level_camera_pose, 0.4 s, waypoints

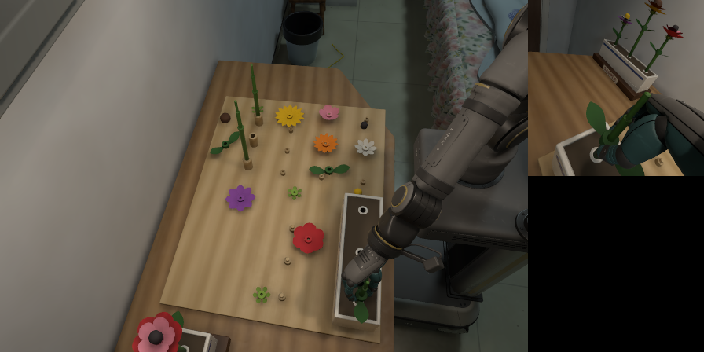R 133 742 187, 9 95 -31, -95 0 -30, 11, tips 13 23 105, 13 54 106, 6 38 54. Base. Camera 878, -6 85 53, 100 7 0
R533686297509595469405500470011t500500500i500500500m500500500 B500500500

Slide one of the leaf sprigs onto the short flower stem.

R533686297509595469405500470018t500495500i500505500m500499502
